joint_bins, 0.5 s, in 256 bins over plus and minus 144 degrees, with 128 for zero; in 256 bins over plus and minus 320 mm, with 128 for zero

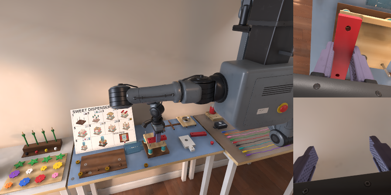R joints -10 6 1 138 -2 -20 -23, 513 -245 472, 95 6 30, 10 87 -49, 94. L joints 84 85 -115 133 -67 -20 47, 259 374 134, 0 0 -100, 100 6 0, 31. Torso joints 507. Base. Camera -555 608 845, 88 -19 -44, -22 -98 -2

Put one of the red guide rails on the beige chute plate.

128 128 128 128 128 128 128 255 127 127 127 127 130 127 127 58 128 128 128 128
